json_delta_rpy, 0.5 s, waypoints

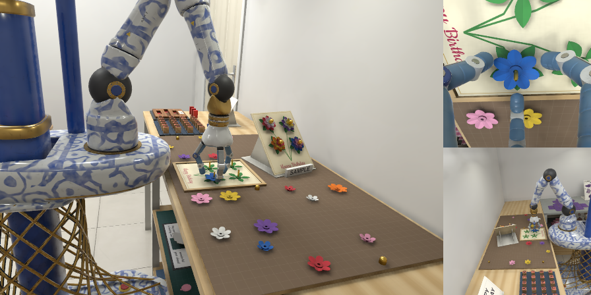R 349 -87 39, -1 0 -100, 86 -51 0, 59, tips 0 -37 147, 32 18 146, -33 19 147. Base. Camera 108 -894 402, 29 90 -32, 96 -28 7

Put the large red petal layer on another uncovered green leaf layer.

{"arm": {"position": {"x": 4.3, "y": 14.3, "z": 32.0}, "rotation": {"roll": 0.0, "pitch": 0.0, "yaw": 2.9}, "grip": 0.42, "thumb": {"thumb_x": 0.0, "thumb_y": -0.3, "thumb_z": 0.5}, "index": {"index_x": 1.0, "index_y": 0.6, "index_z": 0.6}, "middle": {"middle_x": -0.9, "middle_y": 0.3, "middle_z": 0.3}}, "base": {"forward": 0.2, "left": 0.1, "turn_left": 0.0}}
